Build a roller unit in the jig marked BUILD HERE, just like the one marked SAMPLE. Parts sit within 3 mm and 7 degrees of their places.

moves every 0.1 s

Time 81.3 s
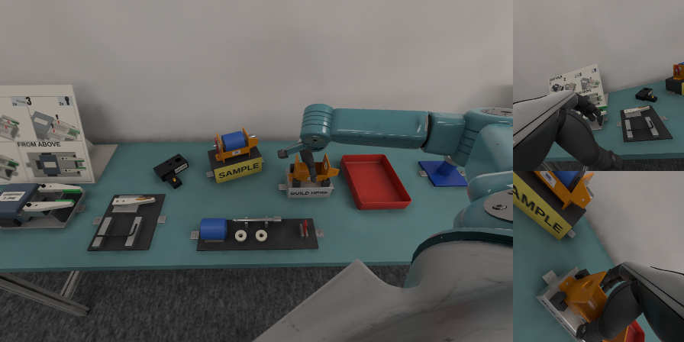C547 R540623363525595483496519598071t515504624i521590626m504589625e596558319 L389594280530589535543521412074t515498625i521408626m504409625e385566170 E467548

R494474504500501501500
R493467502501501503500
R494464498502501506500
R497466493503502509500
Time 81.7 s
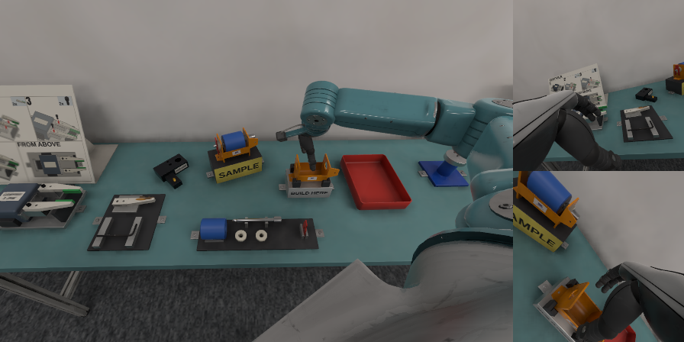C547 R537610364521597484497517598071t515504624i521590626m504589625e597554319 L389594280530589535543521412074t515498625i521408626m504409625e385566169 E467548

R500471490504503510500
R502479489504503510500
R502487491503502507500
R501493495502501504500
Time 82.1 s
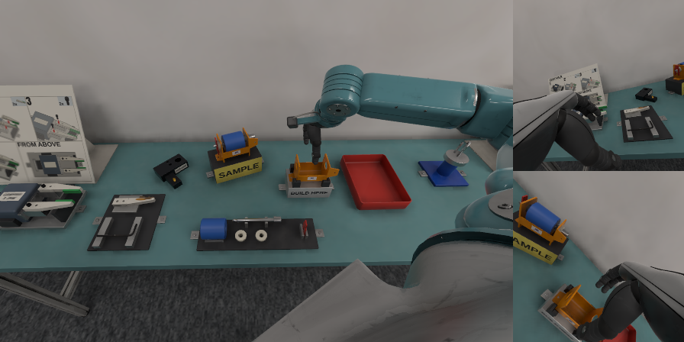C547 R537600360507599489499511599071t515504624i521590626m504589625e604547315 L389594280530589535543521412074t515498625i521408626m504409625e385566170 E467548

R500497498500500502500
hold
hold
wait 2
B500499499
